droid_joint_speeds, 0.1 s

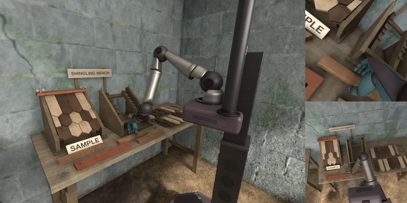R joints 0 66 23 111 43 -44 -32, 504 121 794, 0 0 -100, 98 -18 0, 46, tips 15 16 124, 21 77 126, 4 78 125, -12 78 122, -27 80 109. Torso joints 769. Base. Camera -134 812 1264, 55 -80 -25, -81 -58 4

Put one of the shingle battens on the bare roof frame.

[-0.01, 0.11, -0.02, -0.06, -0.07, -0.03, 0.05, 0.52, 0.000, 0.000, 0.000, 0.000, 0.000, 0.000, 0.000, 0.000, 0.000, 0.000, 0.000, 0.000, 0.000, 0.000, 0.000, 0.000, 0.000, 0.000, 0.00]
